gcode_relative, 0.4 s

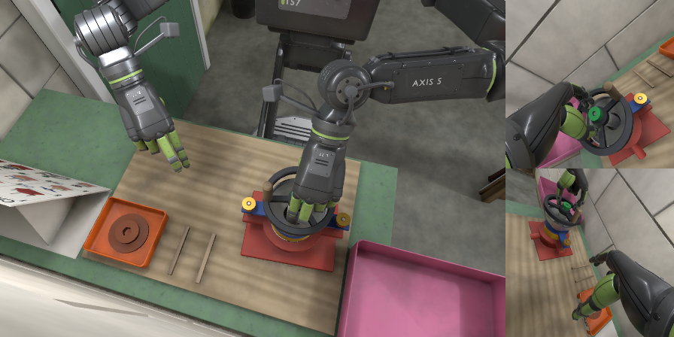R 503 -202 254, 1 1 -100, 71 71 1, 96, tips 15 -12 123, 24 106 124, 6 106 125, -10 41 67, -21 40 59. L 543 76 233, 1 0 -100, -100 1 -1, 42, tips 15 -18 124, 24 -75 126, 6 -75 125, -10 -40 66, -21 -39 60. Base. Camera 778 65 787, -43 -15 -89, -27 96 -3

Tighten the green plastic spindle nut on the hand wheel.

T1 G91 G1 X-0.1 Y-1.1 Z-0.2
T2 G91 G1 X-1.3 Y-3.1 Z0.6 A-0.1 B-0.2 C27.1 S41.2
